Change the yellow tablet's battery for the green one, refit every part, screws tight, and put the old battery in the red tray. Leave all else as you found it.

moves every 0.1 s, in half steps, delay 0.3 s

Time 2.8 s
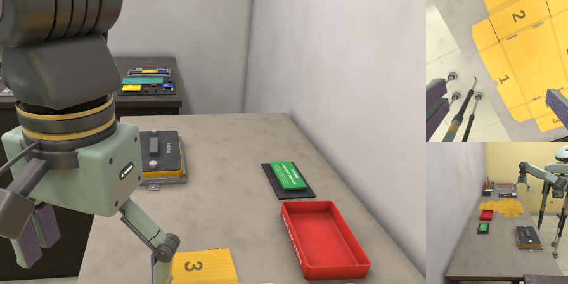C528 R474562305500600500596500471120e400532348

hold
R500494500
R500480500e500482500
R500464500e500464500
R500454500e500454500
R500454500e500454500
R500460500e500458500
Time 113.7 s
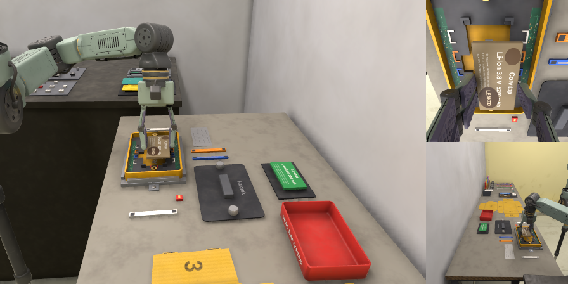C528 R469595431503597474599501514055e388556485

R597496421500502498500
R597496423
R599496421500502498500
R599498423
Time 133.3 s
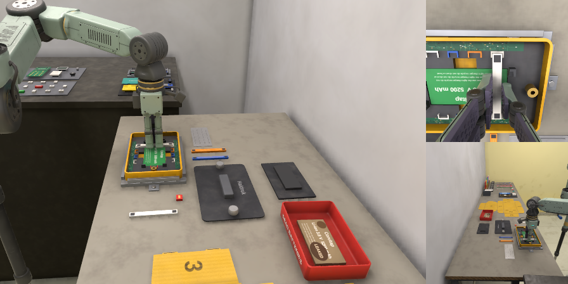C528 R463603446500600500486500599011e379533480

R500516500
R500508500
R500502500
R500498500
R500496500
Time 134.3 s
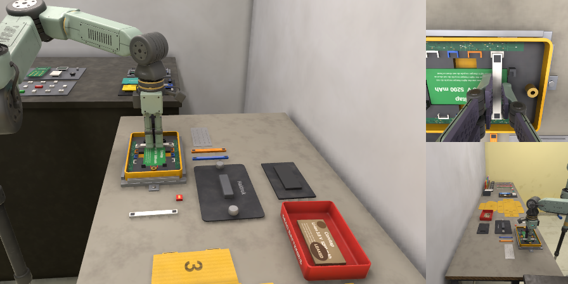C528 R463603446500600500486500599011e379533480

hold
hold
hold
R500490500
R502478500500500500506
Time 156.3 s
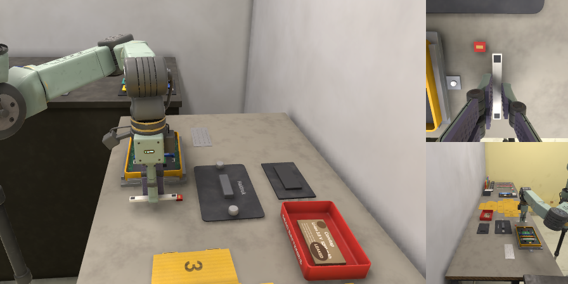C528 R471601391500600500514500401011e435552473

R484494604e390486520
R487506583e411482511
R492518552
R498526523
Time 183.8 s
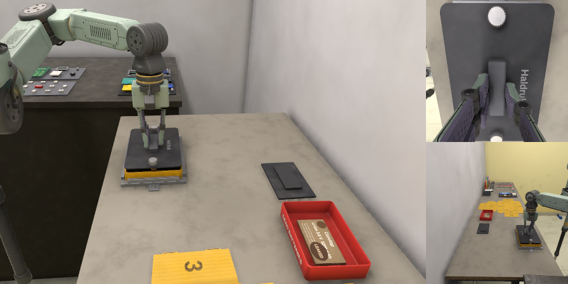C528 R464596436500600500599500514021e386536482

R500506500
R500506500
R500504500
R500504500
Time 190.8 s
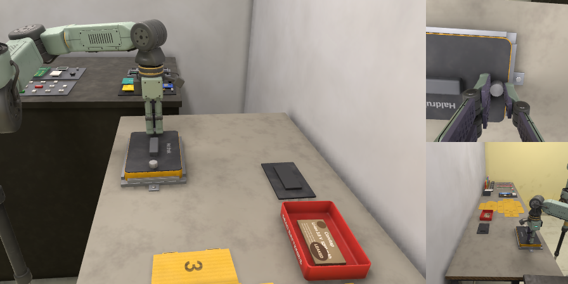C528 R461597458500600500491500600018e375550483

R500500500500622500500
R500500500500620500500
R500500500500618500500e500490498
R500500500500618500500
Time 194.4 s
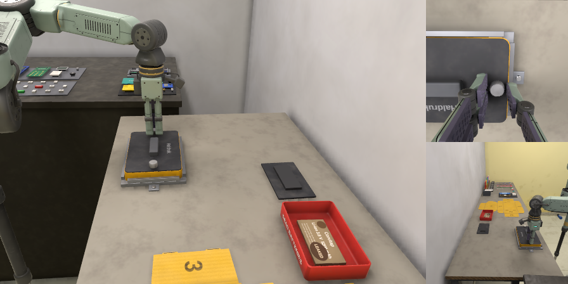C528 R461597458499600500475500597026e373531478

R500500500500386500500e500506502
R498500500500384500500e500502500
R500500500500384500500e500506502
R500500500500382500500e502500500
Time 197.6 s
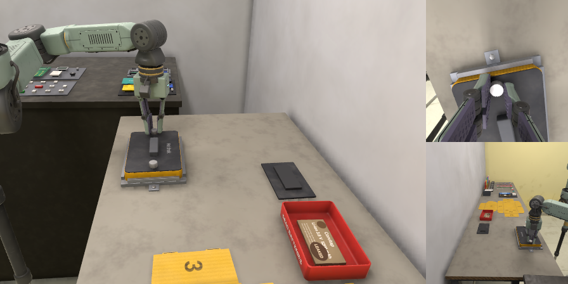C528 R461598458500600500598500483018e375551483

R500500500500614500500e498484498
R500500500502608500500
R500500500502592500500
R500500500500556500500
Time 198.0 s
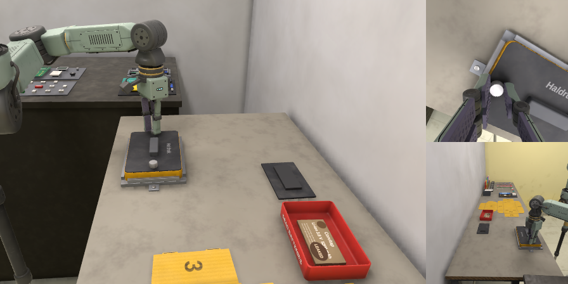C528 R461598458500600500550500414018e375550483

R500500500500518500500
hold
hold
R500500500500462500510
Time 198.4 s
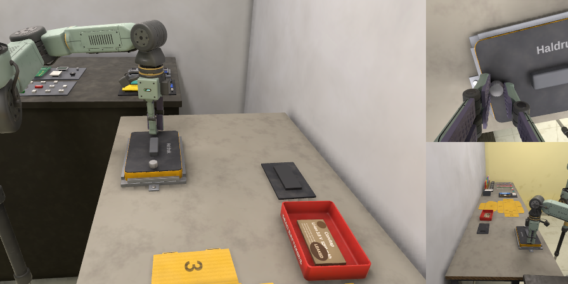C528 R461598457500600500489500401018e375551483

R500500500500422500508
R500500500500396500500
R500500500500390500500
R500500500500382500500
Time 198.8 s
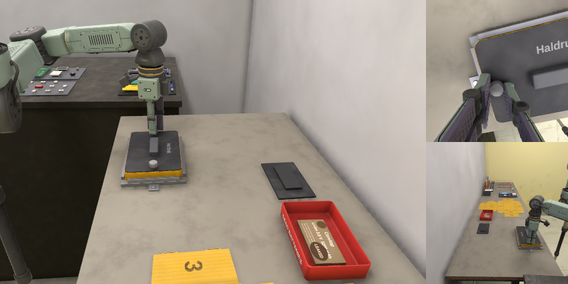C528 R461598457500600500497500400019e375551483

R500500500500384500500e493464493
R500500500500384500500
R500500502500382500500
R500500502500384498500
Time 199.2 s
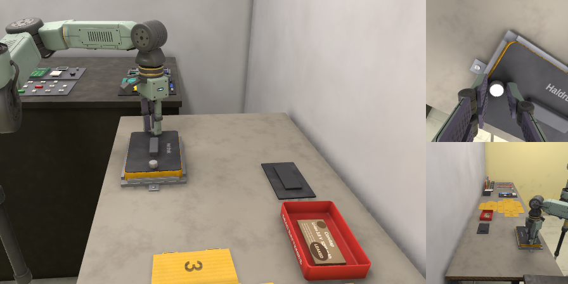C528 R461598457500600500570500429026e375545482

R500498500500384498500
R500498498500382500500
R500500500500382500500
R500500500500384500500e499482494
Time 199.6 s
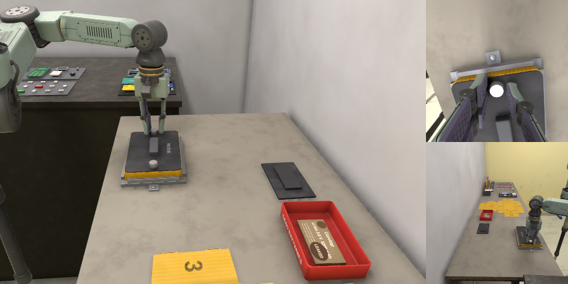C528 R461598458500600500600500508026e373537480

R500500500500382500500e499490496
R500500500500384500500e500500500
R500500500500382500500e500506502
R500500500500382500500e500496498
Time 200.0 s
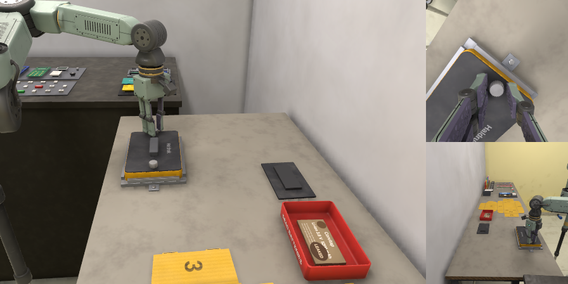C528 R461598458500600500559500581026e373530478

R500500500500384500500e500506502
R500500500500382500500
R500500500500384500500e500504502
R500500500500382500500e500500500
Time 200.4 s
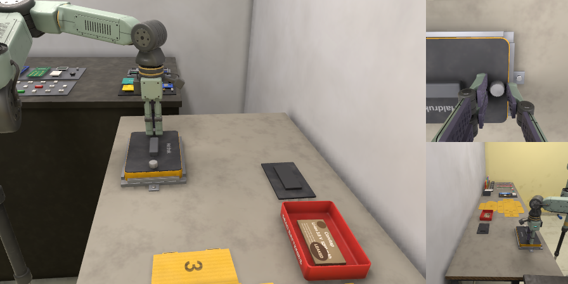C528 R461598458500600500477500597026e373530478

R500500500500382500500e500502500
R500500500500382500500e500500500
R500500500500386500500e500500500
R500500500500382500500e500506502
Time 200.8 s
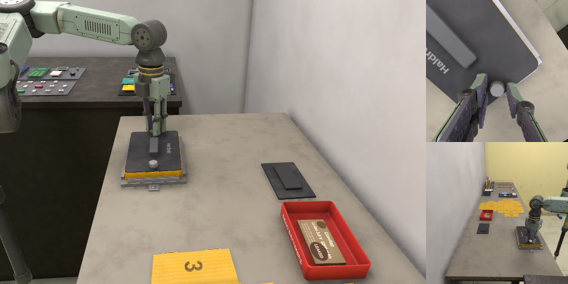C528 R461598458500600500411500545026e373531478

R500500500500384500500
R500500500500392500500e500474490
R498500500500414500489
R500500500500484500500
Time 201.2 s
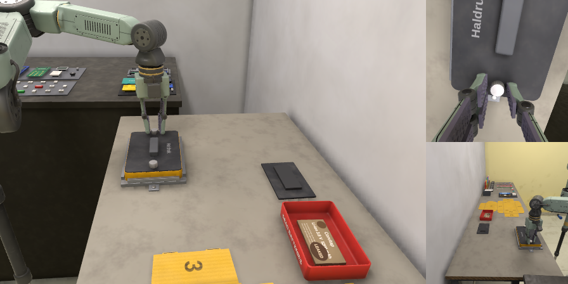C528 R461598458500600500408500461026e373531478

R500500500500554500500
R502500500500596500500
R500500500500612500500e503544516
R500500500500618500500
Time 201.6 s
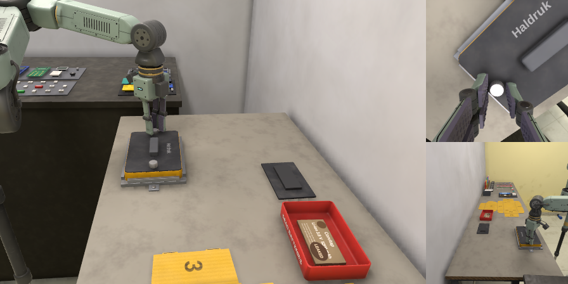C528 R461598458500600500440500420021e373527476

R500500500500618500496
R500500500500618500500
R500500500500616500500
R500500500500616500500
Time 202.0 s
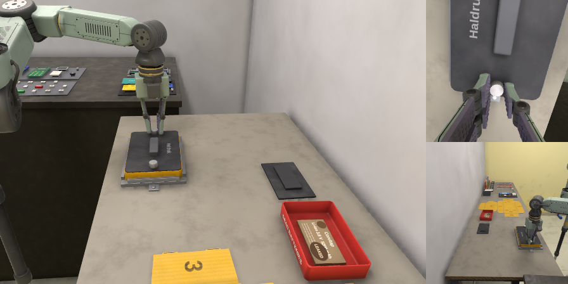C528 R461598458500600500401500484018e373535479

R500500500500618500500e506542509
R500500500500616500500
R500500498500618500500
R500500498500616500500
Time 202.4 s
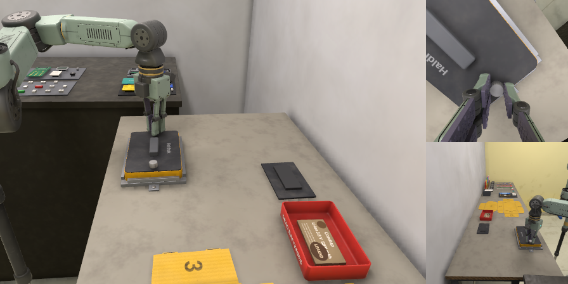C528 R461598458500600500425500566018e374542481

R500500498498618500500e504514501
R502500500498618500500e498490498
R500500500500614500500
R500500500500616500500
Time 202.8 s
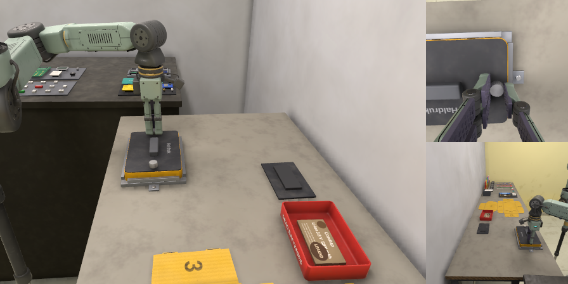C528 R461598458500600501501499600018e375549483

R500500500500618500500e502498500
R500500500500620500500e500488498
R500500500500618500500
R500500500500616500500e502504500
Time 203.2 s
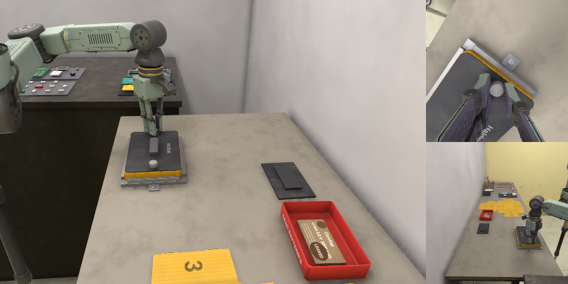C528 R461598458500600500576500565018e375550483

R500500500500618500500e500488498
R500500500500616500500
R500500500500616500500
R500500500500616500500e500490498
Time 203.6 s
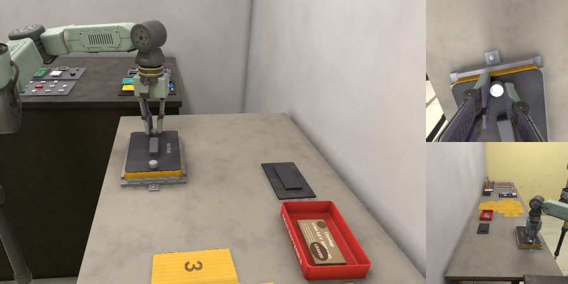C528 R461598458500600500598500482018e375550483

R500500500502616500500
R500500500502610500500
R500500500500594500500
R500500500500556500500
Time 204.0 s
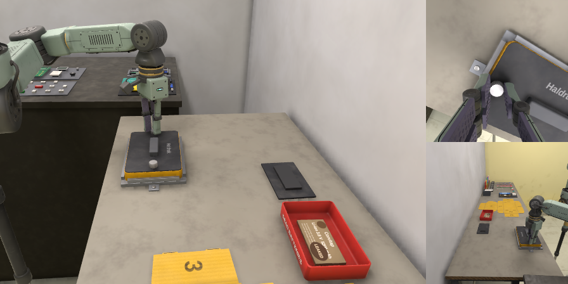C528 R461598458500600499551500414018e375550483

R500500500500520500500
hold
hold
R500500500500460500510
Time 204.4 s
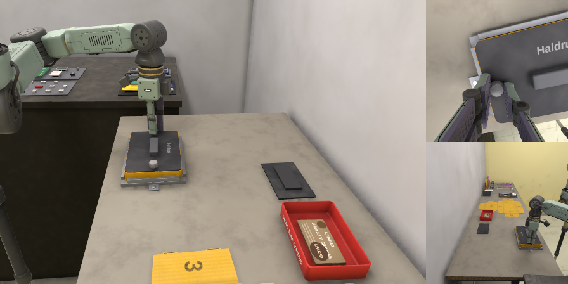C528 R461598458500600500489500401018e376552483

R500500500500420500508
R500500500500396500500e495466495
R500500500500388500500
R500500500500382500500
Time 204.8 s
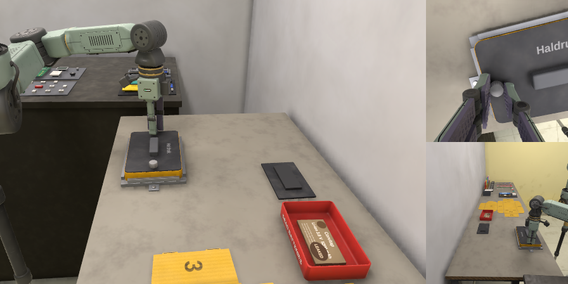C528 R461598458500600500498500400020e375552483

R500500500500384500500
R500500500500382500500
R500500500500382500500
R500500500500382500500
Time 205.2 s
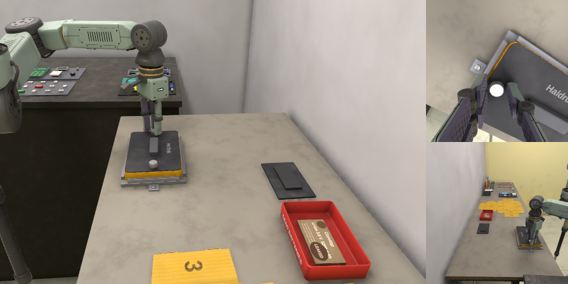C528 R461598457500600500571500430026e374545482

R500498500500380498500
R500498502500382498500
R500500500500382500500
R500500500500382500500e501480494
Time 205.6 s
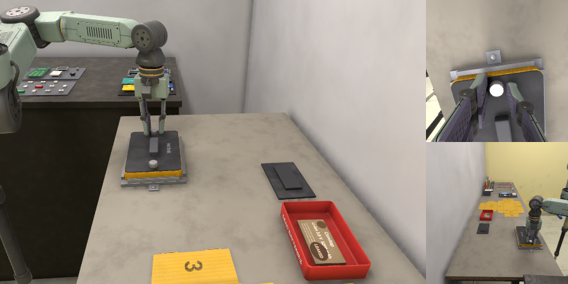C528 R461598457499600500600501510026e374537480

R500500500500384500500e500498500
R500500500500382500500
R500500500500382500500e500500500
R500500500500390500500
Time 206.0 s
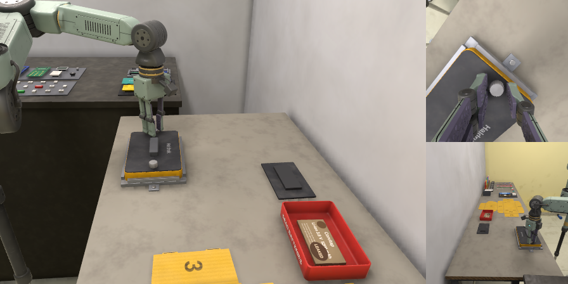C528 R461598458500600500556500583026e373531478

R500500500500414500483e498502500
R498500500500482500500
R500500500500556500500
R500500500500598500500
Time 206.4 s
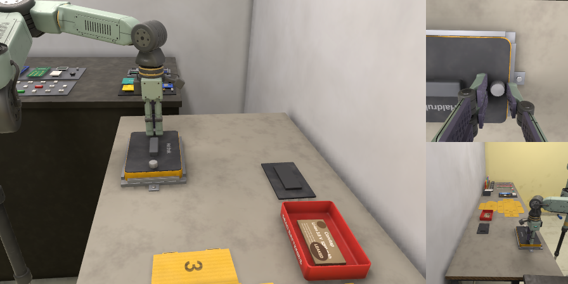C528 R461598458500600500475500597026e373530478

R500500500500612500500
R500500500500616500500
R500500500500620500500
R502500500500618500500
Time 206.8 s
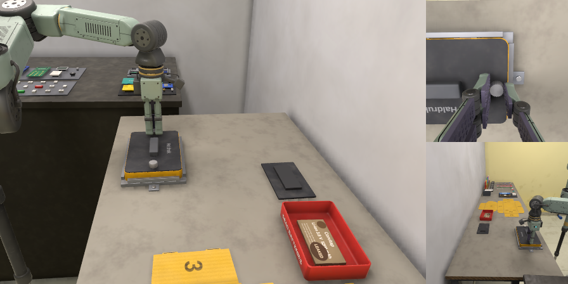C528 R461598458500600500498500600018e373534479

R502500500500618500500
R500500500500618500500
R500500500500620500500
R500500500500618500500
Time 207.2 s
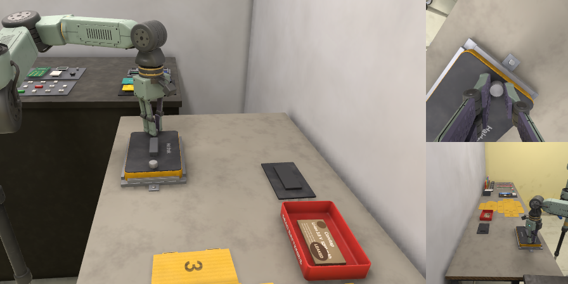C528 R461598458500600500575500566017e374542481

R500500500500618500500
R500500500500618500500e500498500
R500500500500614502500
R500500500500470500500e502510502
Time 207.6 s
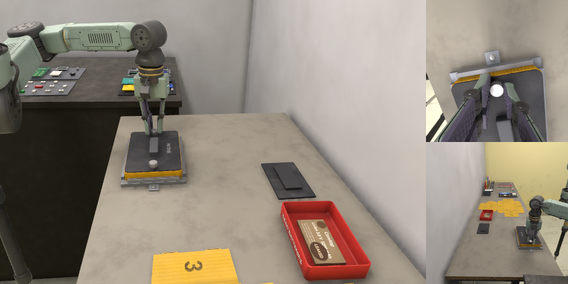C528 R461598458500600500599500484017e375549483

hold
hold
hold
hold
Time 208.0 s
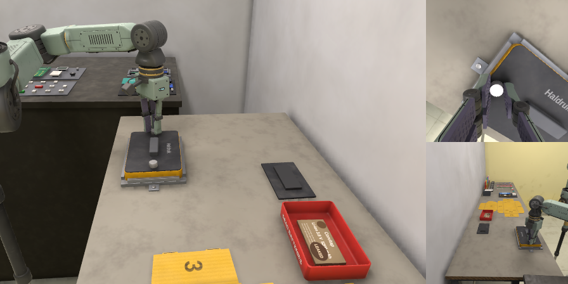C528 R461598458500600500579500438017e375551483

R500500500500532500500
R500500500500560500500e493480497
R500500500500548500500
Re495482497
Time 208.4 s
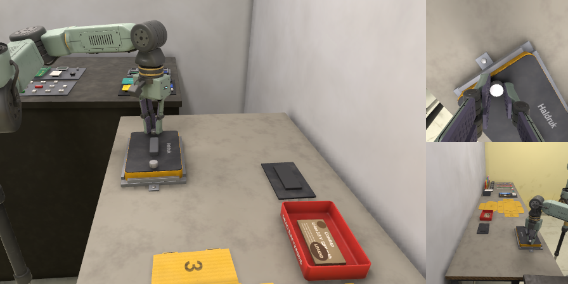C528 R461598458500600500590500456017e375551483

hold
hold
R500500500500502500511
hold
